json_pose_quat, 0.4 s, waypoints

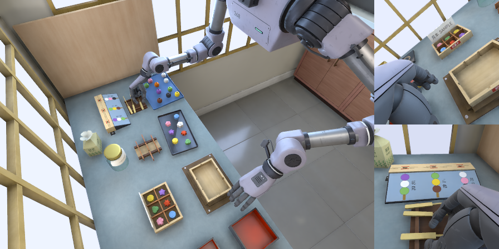R 479 -264 828, 12 49 -86, 90 -42 -11, 8, tips 15 30 124, 22 62 126, 5 43 74, -11 40 66, -27 38 60. L 307 399 907, 0 0 -100, -100 0 0, 96, tips 15 12 123, 26 -105 124, 5 -106 125, -16 -106 122, -40 -102 103. Base. Camera 598 536 1654, -26 -53 -81, -88 47 -2
{"right": {"position": [0.479, -0.264, 0.828], "rotation": [0.185, -0.822, -0.504, -0.188], "gripper": 0.008, "thumb": [0.015, 0.030, 0.124], "index": [0.022, 0.062, 0.126], "middle": [0.005, 0.043, 0.074], "ring": [-0.011, 0.040, 0.066], "little": [-0.027, 0.038, 0.060]}, "left": {"position": [0.307, 0.399, 0.907], "rotation": [0.000, -0.707, 0.707, 0.000], "gripper": 0.096, "thumb": [0.015, 0.012, 0.123], "index": [0.026, -0.105, 0.124], "middle": [0.005, -0.106, 0.125], "ring": [-0.016, -0.106, 0.122], "little": [-0.040, -0.102, 0.103]}, "base": [0.000, 0.000, 0.000]}

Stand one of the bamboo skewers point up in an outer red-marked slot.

{"right": {"position": [0.479, -0.264, 0.821], "rotation": [0.183, -0.822, -0.505, -0.188], "thumb": [0.014, 0.030, 0.125], "index": [0.022, 0.063, 0.126], "middle": [0.005, 0.044, 0.074]}}
